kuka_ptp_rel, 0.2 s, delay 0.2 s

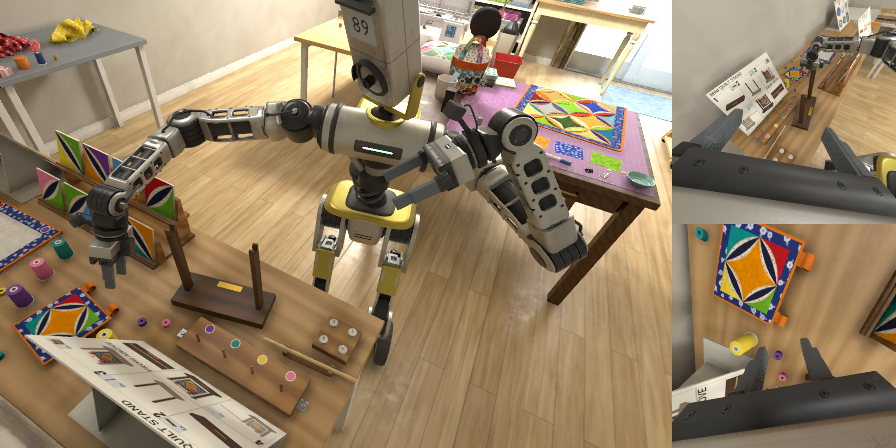R joints 52 77 -58 76 -99 67 74, 464 -553 913, 28 -6 -96, -93 -25 -25, 46. L joints 79 38 -28 124 -83 85 0, 362 57 1277, 33 -78 -53, -94 -23 -25, 110. Torso joints 439. Base. Camera 888 47 1659, -72 -12 -69, -24 97 8

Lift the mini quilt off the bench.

R: PTP_REL {A1 -0.15, A2 -0.15, A3 -0.41, A4 -0.02, A5 -0.93, A6 -0.95, A7 -9.21}
